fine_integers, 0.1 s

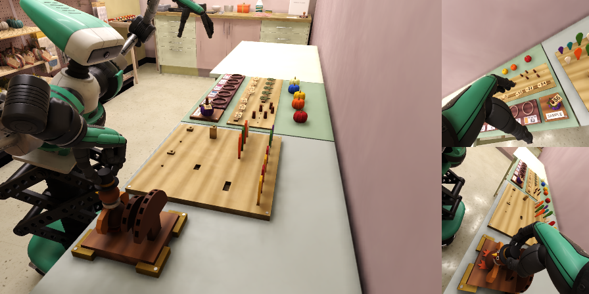R 375 -493 156, 0 1 -100, 42 91 1, 22, tips 15 29 124, 24 65 125, 7 66 125, -10 43 56, -22 42 51. L 519 196 312, 0 0 -100, -100 0 0, 96, tips 15 12 123, 21 -106 124, 4 -106 125, -13 -107 122, -28 -104 102. Base. Camera 600 -956 502, 2 86 -52, 100 -1 2
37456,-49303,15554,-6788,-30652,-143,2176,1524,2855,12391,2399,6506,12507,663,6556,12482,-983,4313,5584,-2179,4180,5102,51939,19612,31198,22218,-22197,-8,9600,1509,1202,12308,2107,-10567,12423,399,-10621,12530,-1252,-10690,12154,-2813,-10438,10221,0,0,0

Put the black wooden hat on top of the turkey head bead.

37486,-49310,15114,-6790,-30656,-145,680,1617,4335,11984,2267,5691,12289,629,5893,12209,-997,4254,5602,-2144,4180,5101,51940,19613,31195,22219,-22198,-5,9600,1509,1202,12308,2107,-10567,12423,399,-10621,12530,-1252,-10690,12154,-2813,-10438,10221,5,9,3
